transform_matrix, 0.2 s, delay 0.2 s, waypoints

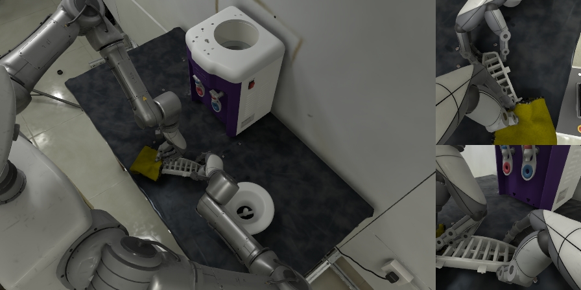R 481 -27 28, -21 53 -82, 93 36 0, 39, tips 14 22 134, 25 78 135, 6 75 135, -11 72 131. L 418 75 56, -55 31 -77, -42 69 59, 3, tips 16 -34 136, 25 -52 135, 7 -54 137, -11 -51 131. Base. Camera 100 -424 1088, 41 32 -85, 64 -77 1
right matrix: -0.300 0.931 -0.208 0.481 0.763 0.365 0.534 -0.027 0.573 0.002 -0.819 0.028; gripper: 0.039; thumb: 0.014 0.022 0.134; index: 0.025 0.078 0.135; middle: 0.006 0.075 0.135; ring: -0.011 0.072 0.131
left matrix: -0.718 -0.423 -0.553 0.418 -0.650 0.692 0.315 0.075 0.249 0.585 -0.772 0.056; gripper: 0.003; thumb: 0.016 -0.034 0.136; index: 0.025 -0.052 0.135; middle: 0.007 -0.054 0.137; ring: -0.011 -0.051 0.131
base: 0.000 0.000 0.000

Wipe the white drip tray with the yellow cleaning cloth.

right matrix: -0.298 0.932 -0.206 0.481 0.764 0.362 0.534 -0.027 0.573 0.002 -0.820 0.028; gripper: 0.024; thumb: 0.013 0.040 0.130; index: 0.024 0.068 0.133; middle: 0.006 0.070 0.133; ring: -0.012 0.070 0.131
left matrix: -0.718 -0.424 -0.553 0.410 -0.651 0.691 0.315 0.070 0.248 0.586 -0.771 0.054; gripper: 0.001; thumb: 0.019 -0.060 0.127; index: 0.022 -0.042 0.131; middle: 0.006 -0.044 0.132; ring: -0.011 -0.051 0.132
base: 0.000 0.001 0.000
